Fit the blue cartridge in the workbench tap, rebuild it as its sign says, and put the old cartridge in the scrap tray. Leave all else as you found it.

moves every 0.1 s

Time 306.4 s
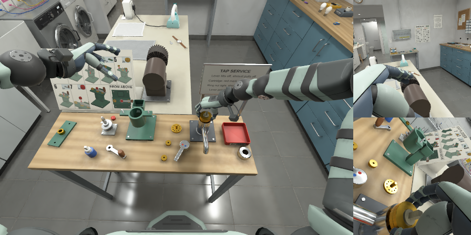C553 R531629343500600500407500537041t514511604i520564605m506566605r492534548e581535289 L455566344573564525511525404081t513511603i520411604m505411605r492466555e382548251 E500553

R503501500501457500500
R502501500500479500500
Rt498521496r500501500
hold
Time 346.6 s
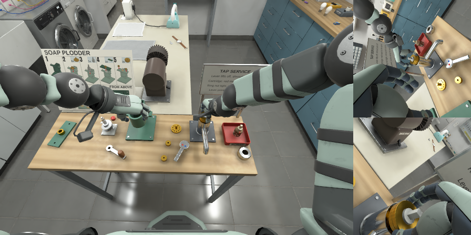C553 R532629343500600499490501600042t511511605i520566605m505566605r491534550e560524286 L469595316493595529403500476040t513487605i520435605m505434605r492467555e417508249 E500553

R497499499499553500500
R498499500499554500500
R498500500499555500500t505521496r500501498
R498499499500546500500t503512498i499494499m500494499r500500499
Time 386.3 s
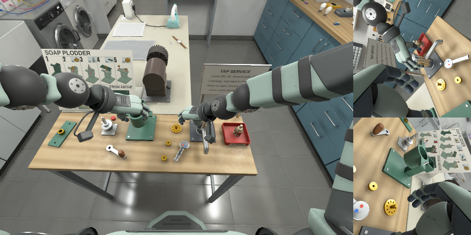C553 R513624326511598514414502550055t513506604i520573605m505573605r491533555e567520282 L469595317493595529403500476040t513487605i520435605m505434605r492467555e417508249 E500553

R483531482508513496500 L500500499
R490533489507512496500
R496532495506511497500
R499526497505508498500
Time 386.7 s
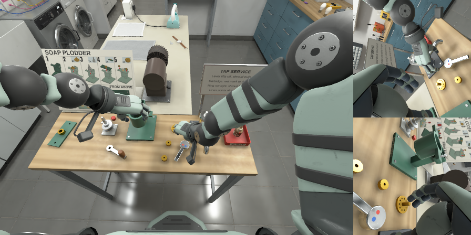C553 R510636323519596521423501563055t513505604i520573605m505573605r491533555e549525288 L469595317493595529403500476040t513487605i520435605m505434605r492467555e417508250 E500553

R500518498504505498500
R501509498502503499500
hold
R501499499
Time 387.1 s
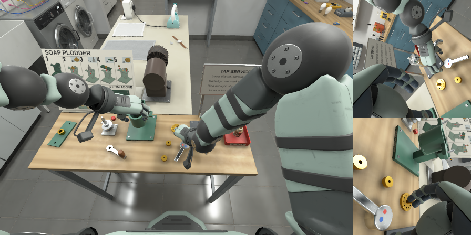C553 R510641322521595523426500567055t513505604i520573605m505573605r491533555e543529290 L469595316493595529403500476040t513487605i520435605m505434605r492467555e417508249 E500553

hold
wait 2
R502500500
R503500499
hold
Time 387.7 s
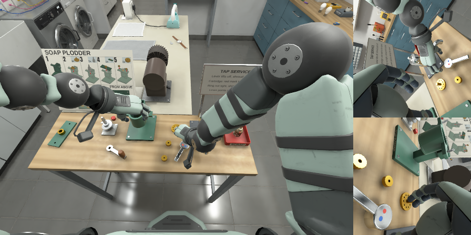C553 R510641322521595523426500567055t513505604i520573605m505573605r491533555e543529290 L469595317493595529403500476040t513487605i520435605m505434605r492467555e417508249 E500553

hold
hold
R501508499
R502516499500501500500
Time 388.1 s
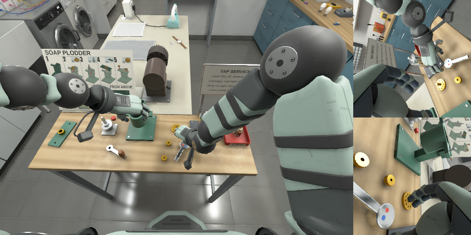C553 R511644322521595523426500568055t513505604i520573605m505573605r491533555e543530291 L469595317493595529403500476040t513487605i520435605m505434605r492467555e417508250 E500553

R502519500
R501518500t500503500i500498500m500498500
R501517499500501500500t500507500i500494500m500495500
R501515498m500495500
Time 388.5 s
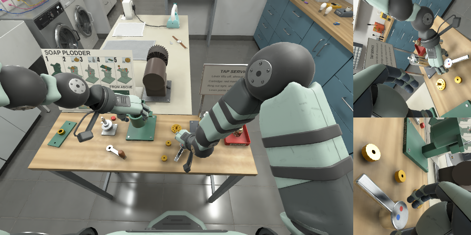C553 R511652322522595522427500569047t513510604i520569605m505570605r491533555e541538294 L469595316493596529403500476040t513487605i520435605m505434605r492467555e417508249 E500553

R501513498t500505500i500495500m500495500
R501511499t500504500i500495500m500495500
R501507499t500504500i500495500m500495500
Rt500504500i500501500m500495500
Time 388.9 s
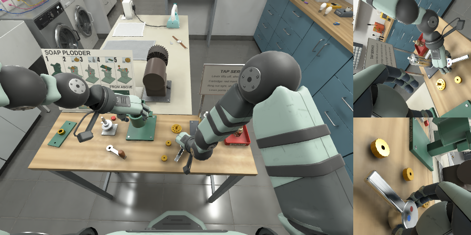C553 R511656322522595523427500569040t512513604i520565605m505564606r491533555e540542296 L469595316493595529403500476040t513487605i520435605m505434605r492467555e417508249 E500553

Rt500499500m500494500
Rt501504500i500497500m500498499r500501500
Rt501513498i500492499m500494498r500501498
Rt501520496i499490499m500492497
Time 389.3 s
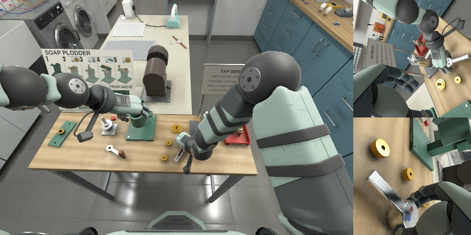C553 R511656322522595522427500569038t513514604i520565605m505563605r491534554e540542296 L469595316493595529403500476040t513487605i520435605m505434605r492467555e417508249 E500553

Rr500500498
Rt501519496i499490498m499490497r500500498
R501498499t502520496i499489498r500500498
R500489499r500500498
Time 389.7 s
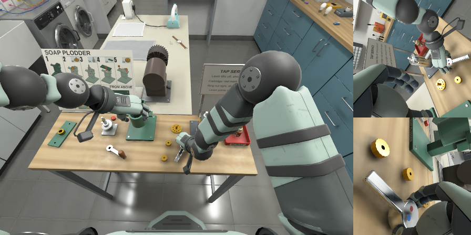C553 R511655322522595522427500569036t512514604i520564605m505563605r491534551e540542296 L469595316493595529403500476040t513487605i520435605m505434605r492467555e417508249 E500553

R500479499t502521495r500500498
R501472499500498500500r500500498
R501468499500496500500t502522495i499489498m500490497r500501498
R501467499500494500500r500501498e520474487
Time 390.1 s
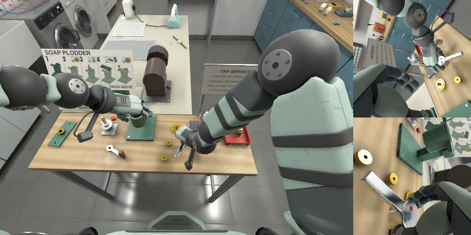C553 R511643322521595523424501566036t512514604i520564605m505562605r491535549e543532291 L469595316493595529403500476040t513487605i520435605m505434605r492467555e417508249 E500553

R501468499499492500500e525477487
R502469500498490501500e526479486
R503469501498489501500r500501499e527481485
R506470504499488501500e530485486
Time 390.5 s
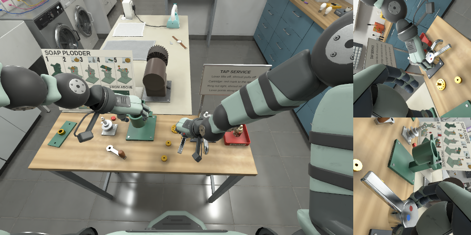C553 R511630323517596524415502553036t512514604i520564605m505562605r491536548e554522285 L469595316493596529403500476040t513487605i520435605m505434605r492467555e417508249 E500553

R511472508499487500500
R519471516499488500500
R526471523498489501500
R530475528498490501500
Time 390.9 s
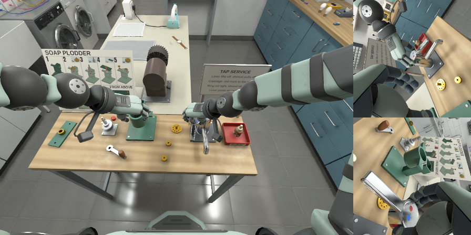C553 R518619330512596524408502539036t512514604i520564605m505562605r491536547e569518279 L469595317493595529403500476040t513487605i520435605m505434605r492467555e417508250 E500553

R533482530499491500500
R531491528500493500500
R525498523500495500500
R515505513
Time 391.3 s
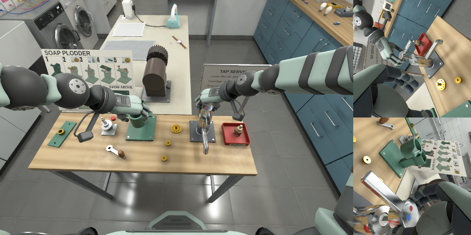C553 R531615343509597524404502528036t512514604i520564605m505562605r491536547e577521279 L469595316493595529403500476040t513487605i520435605m505434605r492467555e416508249 E500553

R506509504
R501506500
hold
hold
hold
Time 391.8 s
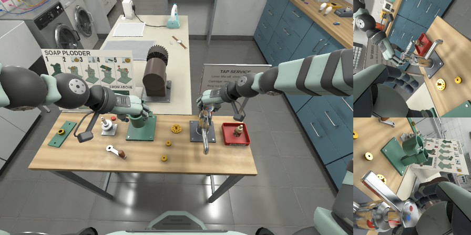C553 R532617344509597524404502528036t512514604i520564605m505562605r491536547e578523281 L469595316493595529403500476040t513487605i520435605m505434605r492467555e417508249 E500553

hold
hold
hold
R499499498
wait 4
R500500499500501500500
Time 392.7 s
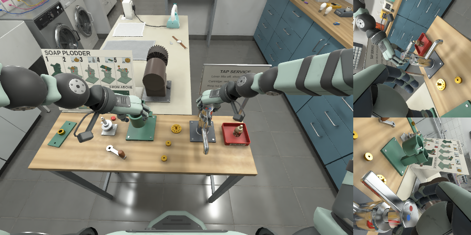C553 R532617344509597524404502528036t512514604i520564605m505562605r491536547e578523281 L469595316493595529403500476040t513487605i520435605m505434605r492467555e417508249 E500553

R500502500500502500500
R500504499
R500504499
R500505498
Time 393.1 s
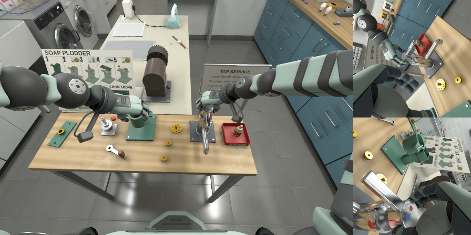C553 R532619344509597524405502530036t512514604i520564605m505562605r491536547e577524282 L469595316493595529403500476040t513487605i520435605m505434605r492467555e417508249 E500553

R500505498
R500504499
R500504499
R500504499
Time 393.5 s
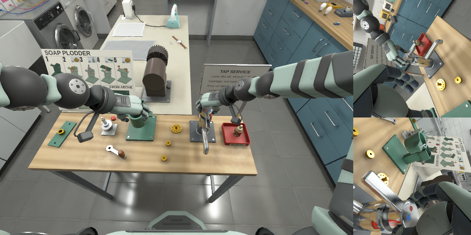C553 R532621344509597524405502530036t512514604i520564605m505562605r491536547e577525283 L469595316493595529403500476040t513487605i520435605m505434605r492467555e417508249 E500553

R500504498
R500504499
R500504499t501522495m500490498
R500499499
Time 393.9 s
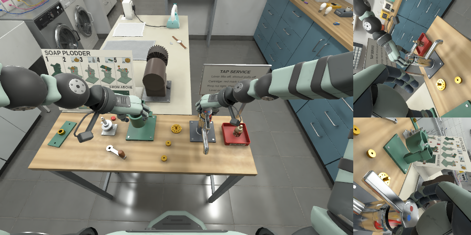C553 R532623344509597524405502530036t512514604i520564605m505562605r491536547e577526284 L469595316493595529403500476040t513487605i520435605m505434605r492467555e417508250 E500553

hold
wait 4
Rt502520495m500491497
Rt501509499i499495500m500496499
Rt500499500i500501500m500500501
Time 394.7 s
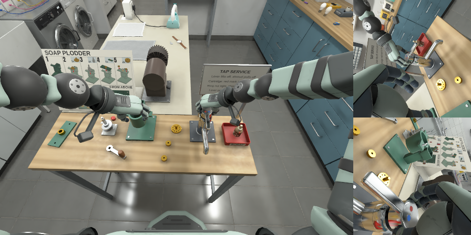C553 R532623344509597524405502530036t512514604i520564605m505562605r491536547e577526284 L469595316493595529403500476040t513487605i520435605m505434605r492467555e417508250 E500553

Rm500501500
R501500498i500501500
Rt500500499i500501500m500501500
Rt500499500i500502500m500502500
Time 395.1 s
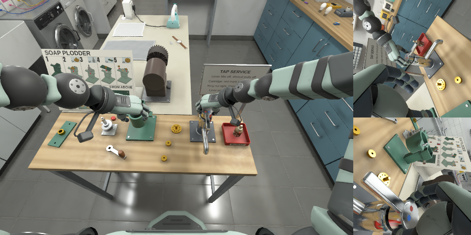C553 R532623344509597524405502530040t512512604i520566605m505564606r491536547e577526284 L469595316493595529403500476040t513487605i520435605m505434605r492467555e417508249 E500553

Rt500494500i500506500m500507500r500499501
R500499499t500492500i500508500m500510499r500499504
Rt501494500r500499504
Ri500502500m500504500r500499505
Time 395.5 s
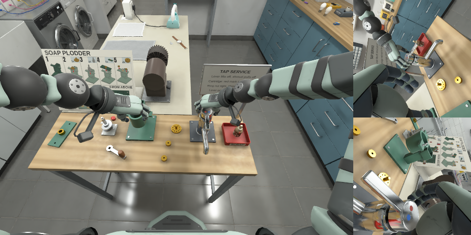C553 R532623344509597524405502530056t512505604i520574605m505574605r491535551e577526284 L469595316493595529403500476040t513487605i520435605m505434605r492467555e417508249 E500553

Rm500501500r500499504
Rr500499503
R500492499r500500502
R500482499
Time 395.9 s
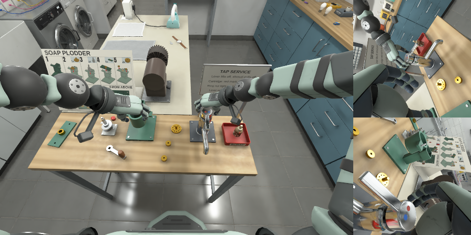C553 R532620344509597524405502530057t513504604i520574605m505575605r491534555e577525283 L469595316493595529403500476040t513487605i520435605m505434605r492467555e417508249 E500553

R501474497r500500501
R504470494
R513477484
R524488474501499500500
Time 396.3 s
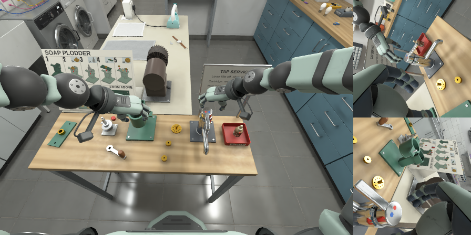C553 R535611341510597524405502530057t513504604i520574605m505575605r491534556e580519276 L469595316493595529403500476040t513487605i520435605m505434605r492467555e417508249 E500553

R530492468
R531489467501499500500
R529482468502499500500
R526475470
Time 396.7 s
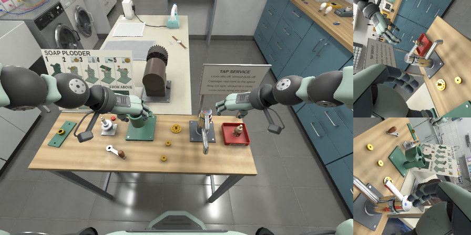C553 R549604326508596527404501528057t513504604i520574605m505575605r491534556e590514260 L469595316493595529403500476040t513487605i520435605m505434605r492467555e416508250 E500553

R520477476500499500500e501486466
R514484483500499500500e468477485
R511486487e439473500
R509485488e446481502
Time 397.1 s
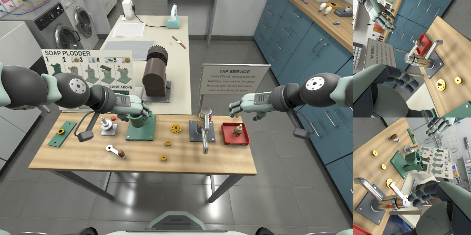C553 R556597319509596527404501528057t513504604i520574605m505575605r491534556e578505251 L469595317493595529403500476040t513487605i520435605m505434605r492467555e416508250 E500553

R508486489501499500500e466490499
R510488488e477494499
R508492491e485497500
Re495499501
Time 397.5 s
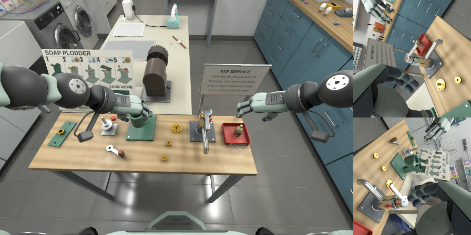C553 R559592315508596528404500527057t513504604i520574605m505575605r491534556e567502250 L469595317493595529403500476040t513487605i520435605m505434605r492467555e417508250 E500553

R501500499500500500500
hold
hold
R499499499
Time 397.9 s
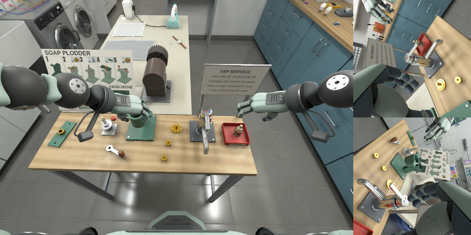C553 R559593315508596528404500527057t513504604i520574605m505575605r491534556e567502250 L469595317493596529403500476040t513487605i520435605m505434605r492467555e417508250 E500553

hold
hold
hold
hold
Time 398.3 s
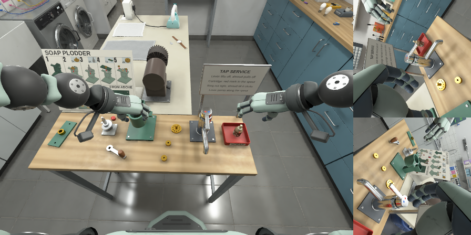C553 R559592316508596528404500527057t513504604i520574605m505575605r491534556e567502250 L469595317493595529403500476040t513487605i520435605m505434605r492467555e417508250 E500553

hold
hold
hold
hold
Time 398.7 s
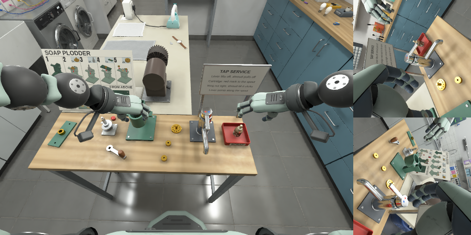C553 R559592316508596528404500527057t513504604i520574605m505575605r491534556e567502250 L469595317493595529403500476040t513487605i520435605m505434605r492467555e417508250 E500553

hold
hold
hold
hold
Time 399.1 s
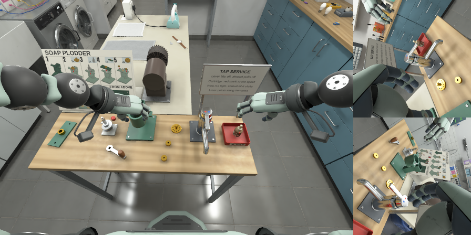C553 R559592316508596528404500527057t513504604i520574605m505575605r491534556e567502250 L469595317493595529403500476040t513487605i520435605m505434605r492467555e417508250 E500553

done
